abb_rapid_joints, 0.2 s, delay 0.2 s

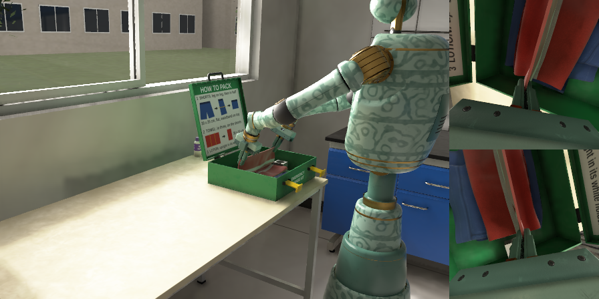R joints 48 26 -64 66 72 -61 -40, 560 -154 127, 34 27 -90, 94 -4 34, 3. L joints 55 15 -76 58 63 -69 -25, 574 116 123, 35 -5 -94, -94 3 -35, 3. Torso joints 522. Base. Camera -403 1665 684, 55 -79 -27, -82 -57 3
T_ROB_R: MoveAbsJ [47.8,25.5,-63.9,66.0,71.6,-61.3,-39.6], vmax, fine, tool0;
T_ROB_R: g_MoveTo 2.8;
T_ROB_L: MoveAbsJ [55.2,14.7,-75.6,57.7,63.0,-68.8,-25.0], vmax, fine, tool0;
T_ROB_L: g_MoveTo 2.9;
Set_torso [522.0];
Set_base [0.0,0.0,0.0];

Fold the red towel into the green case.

T_ROB_R: MoveAbsJ [51.8,21.9,-63.1,58.7,74.4,-63.3,-42.8], vmax, fine, tool0;
T_ROB_R: g_MoveTo 0.1;
T_ROB_L: MoveAbsJ [58.4,10.0,-73.8,47.0,66.3,-67.0,-33.3], vmax, fine, tool0;
T_ROB_L: g_MoveTo 0.0;
Set_base [0.0,-0.3,0.0];
